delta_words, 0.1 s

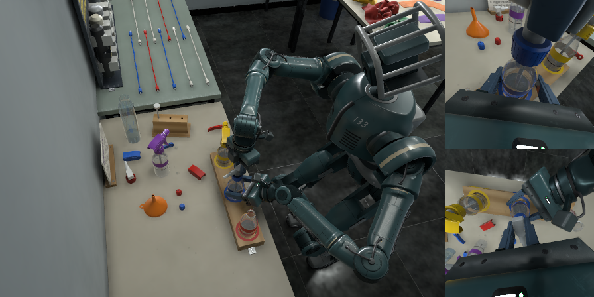R 96 900 648, 1 100 1, 58 1 -81, 20. L 86 1012 651, -76 48 44, 50 0 87, 66. Base. Camera 1087, 3 78 63, 100 -4 0

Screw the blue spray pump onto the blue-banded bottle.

R left 2 away 2 ccw 26 close 20 L right 0 B500500500
